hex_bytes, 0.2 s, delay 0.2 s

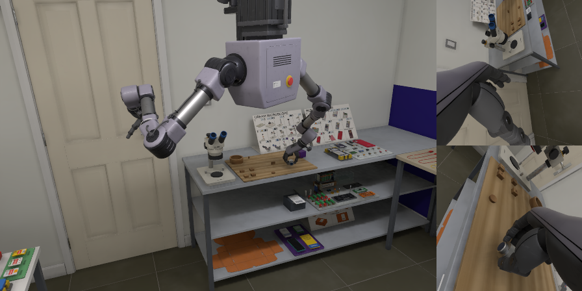R 435 806 1926, 2 97 26, -99 -1 11, 28, tips 15 24 125, 22 66 126, 5 67 125, -12 41 57, -27 38 53. L -388 427 1414, -42 91 6, -59 -23 -77, 96, tips 15 12 123, 26 -106 124, 5 -106 125, -16 -106 122, -40 -102 103. Base. Camera 1639, -2 33 94, 100 5 0

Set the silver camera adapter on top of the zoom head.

84DA566927A19E887BDD180080080080080080080080080080080080080080080080080080080080080000E800800800800800800800800800800800800800800800800800800
